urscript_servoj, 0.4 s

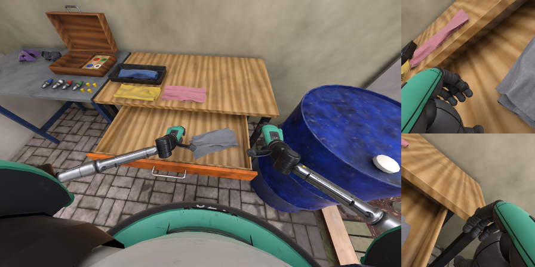R joints 6 55 -43 116 -24 -46 80, 469 -221 840, 44 -1 -90, 90 1 44, 38, tips 15 20 124, 21 73 125, 4 73 125, -13 74 122, -28 75 110. L joints 24 47 -64 106 -9 -53 77, 452 156 764, 20 0 -98, -98 1 -20, 46, tips 15 -16 124, 21 -77 125, 4 -77 125, -12 -78 122, -27 -80 109. Torso joints 321. Base. Head 7 53. Camera 96 9 1365, 56 7 -83, 12 -99 -1
servoj([0.1061, 0.9648, -0.7419, 2.0226, -0.4113, -0.7955, 1.4046]) # right
rq_move(154) # right
set_thumb([0.015, 0.020, 0.124]) # right
set_index([0.021, 0.073, 0.125]) # right
set_middle([0.004, 0.073, 0.125]) # right
set_ring([-0.013, 0.074, 0.122]) # right
set_little([-0.028, 0.075, 0.110]) # right
servoj([0.4159, 0.8159, -1.1102, 1.8442, -0.1632, -0.9283, 1.3503]) # left
rq_move(132) # left
set_thumb([0.015, -0.016, 0.124]) # left
set_index([0.021, -0.077, 0.125]) # left
set_middle([0.004, -0.077, 0.125]) # left
set_ring([-0.012, -0.078, 0.122]) # left
set_little([-0.027, -0.080, 0.109]) # left
set_torso([0.321])
set_base([0.000, 0.000, 0.0000])
set_head([0.1204, 0.9212])

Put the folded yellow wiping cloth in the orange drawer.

servoj([0.1185, 0.9517, -0.7473, 2.0170, -0.4044, -0.8011, 1.3913]) # right
rq_move(142) # right
set_thumb([0.015, 0.017, 0.125]) # right
set_index([0.021, 0.076, 0.125]) # right
set_middle([0.004, 0.076, 0.125]) # right
set_ring([-0.013, 0.077, 0.122]) # right
set_little([-0.028, 0.079, 0.110]) # right
servoj([0.4175, 0.8266, -1.1030, 1.8647, -0.1590, -0.9369, 1.3461]) # left
rq_move(121) # left
set_thumb([0.015, -0.013, 0.124]) # left
set_index([0.021, -0.080, 0.125]) # left
set_middle([0.004, -0.080, 0.125]) # left
set_ring([-0.012, -0.081, 0.122]) # left
set_little([-0.027, -0.083, 0.109]) # left
